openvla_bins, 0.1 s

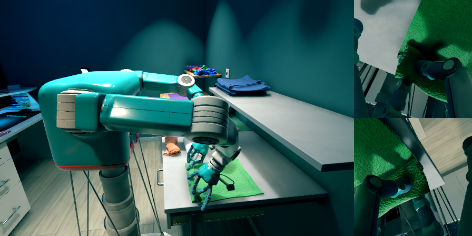R 73 286 715, -52 82 26, -81 -37 -45, 2, tips 0 -13 120, 75 0 122, 0 3 125, -76 0 122. L 66 217 918, -51 82 26, 84 54 -5, 3, tips 0 13 121, 75 0 122, 0 -4 124, -75 0 122. Base. Camera 1298, -3 -94 -33

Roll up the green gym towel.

132 130 129 128 124 139 0 128 128 128 128 128 128 128 128 128 128 128 128 133 131 129 128 125 137 1 128 128 128 128 128 128 128 128 128 128 128 128 128 128 128
